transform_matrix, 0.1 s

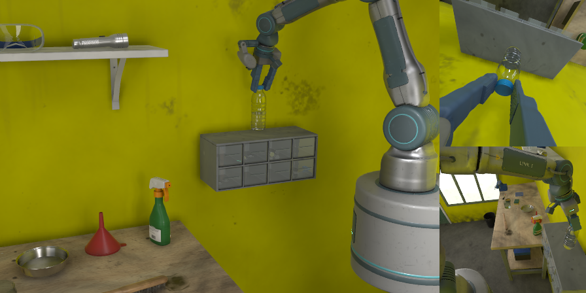R 574 -241 489, 29 -28 -92, 70 71 0, 30. Camera -12 1522 750, 37 -90 -25, -92 -38 1
matrix: -0.651 0.703 0.286 0.574 0.645 0.711 -0.279 -0.241 -0.399 0.003 -0.917 0.489; gripper: 0.030

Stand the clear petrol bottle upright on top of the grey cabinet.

matrix: -0.651 0.703 0.286 0.575 0.645 0.711 -0.280 -0.239 -0.400 0.002 -0.917 0.489; gripper: 0.000
